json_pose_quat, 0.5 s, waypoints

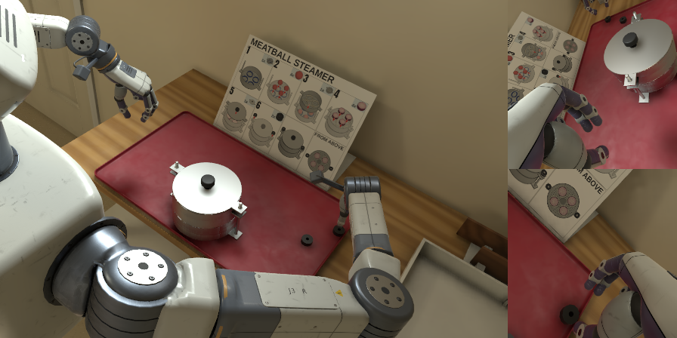R 684 -299 81, 0 1 -100, 98 19 0, 42, tips 15 18 124, 24 75 125, 6 75 125, -10 40 66, -22 39 59. L 501 235 206, 0 0 -100, -58 82 0, 25, tips 15 -27 125, 24 -67 126, 6 -67 125, -10 -40 66, -21 -39 59. Base. Camera -104 -451 952, 62 34 -71, 58 -80 12
{"right": {"position": [0.684, -0.299, 0.081], "rotation": [0.002, -0.638, -0.770, -0.002], "gripper": 0.042, "thumb": [0.015, 0.018, 0.124], "index": [0.024, 0.075, 0.125], "middle": [0.006, 0.075, 0.125], "ring": [-0.010, 0.040, 0.066], "little": [-0.022, 0.039, 0.059]}, "left": {"position": [0.501, 0.235, 0.206], "rotation": [0.001, -0.303, 0.953, 0.002], "gripper": 0.025, "thumb": [0.015, -0.027, 0.125], "index": [0.024, -0.067, 0.126], "middle": [0.006, -0.067, 0.125], "ring": [-0.010, -0.040, 0.066], "little": [-0.021, -0.039, 0.059]}, "base": [0.000, 0.000, 0.000]}

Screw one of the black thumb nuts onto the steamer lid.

{"right": {"position": [0.684, -0.300, 0.069], "rotation": [-0.002, -0.641, -0.768, -0.003], "gripper": 0.041, "thumb": [0.015, 0.020, 0.124]}, "left": {"thumb": [0.015, -0.026, 0.125], "index": [0.024, -0.067, 0.125]}}
